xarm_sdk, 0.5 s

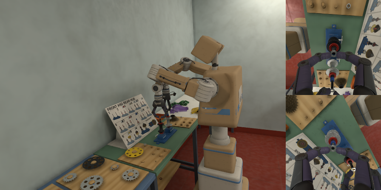R 402 -56 995, 0 0 -100, -76 64 0, 14, tips 0 -17 130, 0 14 130. L 403 74 975, 1 0 -100, 100 7 1, 12, tips 0 15 130, 0 -14 130. Base. Camera -199 1174 1426, 54 -81 -20, -84 -53 -11
right.set_servo_cartesian([401.6, -56.4, 995.3, -179.8, -0.1, -130.1])
right.set_gripper_position(93)
right.move_thumb(0.0, -16.6, 130.2)
right.move_index(0.0, 13.9, 130.3)
left.set_servo_cartesian([403.0, 74.4, 975.4, 179.7, 0.2, 94.1])
left.set_gripper_position(84)
left.move_thumb(0.0, 15.5, 130.4)
left.move_index(0.0, -13.6, 130.4)
base.move(0.0, 0.0, 0.0)

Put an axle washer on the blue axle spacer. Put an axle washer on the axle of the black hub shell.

right.set_servo_cartesian([403.1, -55.7, 989.5, -179.8, -0.1, -130.1])
right.set_gripper_position(0)
right.move_thumb(0.0, -11.4, 127.4)
right.move_index(0.0, 6.1, 125.8)
left.set_servo_cartesian([402.6, 72.5, 969.1, 179.6, 0.3, 94.1])
left.set_gripper_position(0)
left.move_thumb(0.0, 10.5, 127.6)
left.move_index(0.0, -6.0, 126.7)
